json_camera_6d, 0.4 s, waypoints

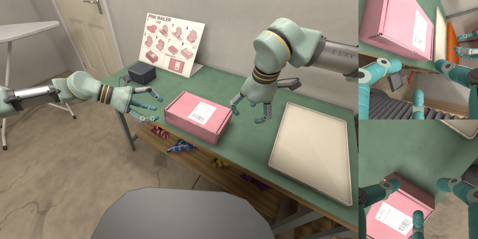R 233 -26 529, 11 56 82, -54 73 -42, 60, tips 0 -38 147, 33 19 147, -33 19 147. L -85 -41 571, 88 23 41, 41 -81 -42, 55, tips 0 35 147, 31 -18 147, -31 -18 147. Base. Head 4 46. Camera 534, 0 -69 -72
{"right": {"position": [0.233, -0.026, 0.529], "rotation": [0.836, 0.394, -0.381, -0.537, 0.731, -0.421], "gripper": 0.060, "thumb": [0.000, -0.038, 0.147], "index": [0.033, 0.019, 0.147], "middle": [-0.033, 0.019, 0.147]}, "left": {"position": [-0.085, -0.041, 0.571], "rotation": [-0.233, -0.539, 0.809, 0.406, -0.810, -0.423], "gripper": 0.055, "thumb": [0.000, 0.035, 0.147], "index": [0.031, -0.018, 0.147], "middle": [-0.031, -0.018, 0.147]}, "base": [0.000, 0.000, 0.000], "head": [0.069, 0.802]}

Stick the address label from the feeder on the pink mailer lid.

{"done": true}
